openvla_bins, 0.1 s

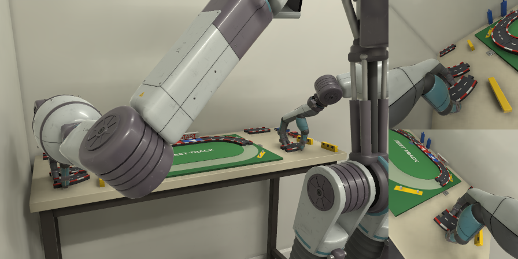R 385 55 1395, 1 97 25, -65 -19 73, 48, tips 21 21 153, 30 90 154, 6 90 155. L -400 146 1086, 1 97 25, 50 21 -84, 48, tips 21 -21 153, 30 -89 154, 6 -90 154. Base. Camera 418, -1 -97 -25

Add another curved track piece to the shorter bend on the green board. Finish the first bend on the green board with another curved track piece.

120 120 125 127 117 127 71 128 128 128 128 128 128 128 128 128 128 122 127 128 128 128 72 128 128 128 128 128 128 128 128 128 128 128 128
